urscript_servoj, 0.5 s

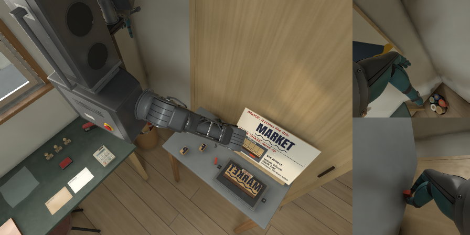R joints 36 59 -101 77 -93 -30 104, 455 -379 21, 69 -27 -67, 36 93 1, 2, tips 15 34 124, 16 57 125, 6 44 67, -10 40 59. L joints -34 135 39 118 86 -86 119, 496 301 526, 1 -1 -100, -49 -87 0, 96, tips 15 12 123, 21 -106 124, 4 -106 125, -13 -107 122. Torso joints 744. Base. Camera -300 -553 1300, 44 32 -84, 50 -86 -6
servoj([0.6202, 1.0217, -1.7656, 1.3504, -1.6254, -0.5185, 1.8124]) # right
rq_move(250) # right
set_thumb([0.015, 0.034, 0.124]) # right
set_index([0.016, 0.057, 0.125]) # right
set_middle([0.006, 0.044, 0.067]) # right
set_ring([-0.010, 0.040, 0.059]) # right
servoj([-0.5986, 2.3556, 0.6865, 2.0682, 1.5092, -1.4962, 2.0819]) # left
rq_move(0) # left
set_thumb([0.015, 0.012, 0.123]) # left
set_index([0.021, -0.106, 0.124]) # left
set_middle([0.004, -0.106, 0.125]) # left
set_ring([-0.013, -0.107, 0.122]) # left
set_torso([0.744])
set_base([0.000, 0.000, 0.0000])

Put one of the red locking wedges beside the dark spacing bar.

servoj([0.5473, 1.2113, -1.7054, 1.6245, -1.3535, -0.5609, 1.5540]) # right
rq_move(255) # right
set_thumb([0.017, 0.048, 0.119]) # right
set_index([0.018, 0.043, 0.120]) # right
set_middle([0.007, 0.044, 0.063]) # right
set_ring([-0.010, 0.041, 0.057]) # right
set_base([0.000, 0.000, -0.0001])
